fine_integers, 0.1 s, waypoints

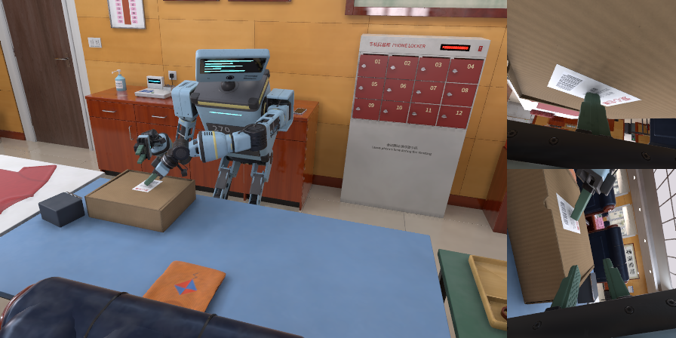R 493 -295 909, 94 32 -12, 11 3 99, 35. L 625 -168 867, 25 -67 -70, 94 34 1, 0. Base. Camera 1761 669 1536, -87 -28 -41, -32 95 1
49298,-29524,90879,11130,15467,13847,3522,62537,-16753,86656,13920,19819,-5702,0,0,0,0

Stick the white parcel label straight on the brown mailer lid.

49255,-29499,90923,11134,15466,13848,3522,62547,-16736,86177,13948,19843,-5705,0,24,38,-1
